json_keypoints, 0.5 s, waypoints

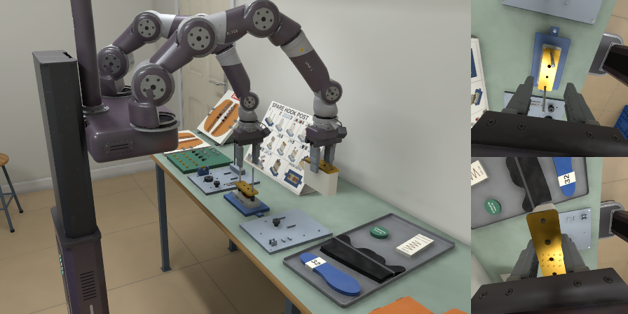R 506 -336 259, 0 1 -100, -100 -1 0, 39. L 443 -17 172, -1 0 -100, -100 0 1, 52. Base. Camera -273 -1250 742, 44 82 -36, 88 -47 1
{"right": {"points": [505.9, -336.4, 379.2, 535.9, -335.4, 259.3, 476.5, -335.8, 259.1]}, "left": {"points": [443.8, -18.0, 291.7, 407.0, -17.3, 171.9, 479.2, -17.4, 171.5]}, "base": [0.0, 0.0, 0.000]}

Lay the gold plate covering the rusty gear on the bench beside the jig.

{"right": {"points": [505.9, -336.0, 382.2, 516.4, -335.2, 262.3, 496.0, -335.3, 262.2]}, "left": {"points": [443.0, -17.5, 195.3, 406.3, -17.0, 75.4, 478.5, -17.1, 75.1]}, "base": [-0.2, 0.0, 0.000]}
